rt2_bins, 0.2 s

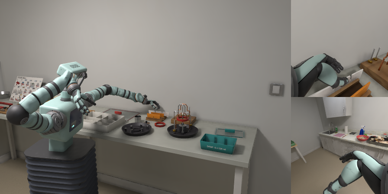R 364 -363 1284, 74 10 -67, 3 -99 -12, 81, tips 13 -10 103, 18 89 104, 3 90 105. L 533 707 966, 70 -31 -64, -44 -90 -5, 23, tips 13 -21 105, 18 -57 106, 4 -57 105. Base. Camera 837 -1477 1633, -18 95 -25, 98 18 -2

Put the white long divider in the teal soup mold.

0 128 128 128 128 128 128 0 128 128 128 128 128 128 128 128 128 131 126 112 128 128 128 183 128 128 128 128 128 128 128 128 128 128 128 128
